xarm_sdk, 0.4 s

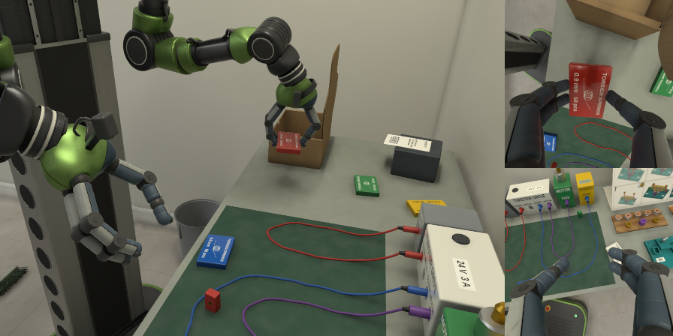R 462 -238 212, 68 18 -71, 26 -97 1, 56, tips 0 -37 145, 12 36 147, -12 36 147. L 348 286 127, -10 3 -99, 84 54 -7, 49, tips 0 32 145, 12 -34 146, -12 -34 146. Base. Camera 800 -490 504, -52 72 -45, 81 59 2
right.set_servo_cartesian([461.5, -238.0, 212.0, 179.5, -45.1, 15.5])
right.set_gripper_position(380)
right.move_thumb(0.0, -37.2, 145.4)
right.move_index(11.5, 36.3, 146.6)
right.move_middle(-11.5, 36.3, 146.6)
left.set_servo_cartesian([348.2, 285.9, 127.0, -175.8, -4.6, 122.4])
left.set_gripper_position(329)
left.move_thumb(0.0, 32.1, 144.5)
left.move_index(11.5, -33.8, 146.1)
left.move_middle(-11.5, -33.7, 146.1)
base.move(0.0, 0.0, 0.0)

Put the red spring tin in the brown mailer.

right.set_servo_cartesian([462.3, -238.0, 211.6, 179.5, -45.1, 15.5])
right.set_gripper_position(385)
right.move_thumb(0.0, -37.4, 145.5)
right.move_index(11.5, 36.9, 146.7)
right.move_middle(-11.5, 36.9, 146.7)
left.set_servo_cartesian([301.1, 359.8, 146.9, -171.7, -11.6, 155.4])
left.set_gripper_position(228)
left.move_thumb(0.0, 6.8, 136.8)
left.move_index(11.5, -11.9, 141.1)
left.move_middle(-11.5, -11.8, 141.1)
base.move(0.1, 0.0, 0.0)
